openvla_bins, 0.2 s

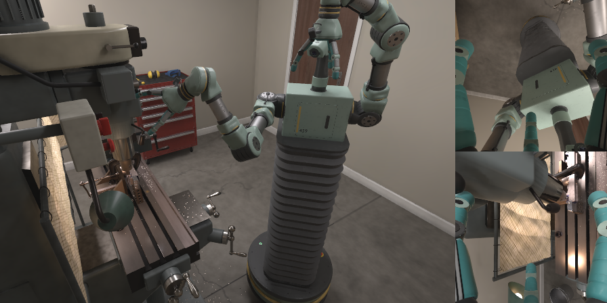R -268 -133 970, -80 40 44, 56 78 30, 142, tips 0 -81 147, 71 41 147, -71 41 147. L 300 -270 880, 0 87 50, -97 -11 19, 142, tips 0 82 147, 71 -41 147, -71 -41 147. Camera 1750, 0 -87 -50

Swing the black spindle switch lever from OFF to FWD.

129 129 127 128 128 128 255 128 128 128 128 128 128 128 128 128 129 129 127 128 128 128 255 128 128 128 128 128 128 128 128 128
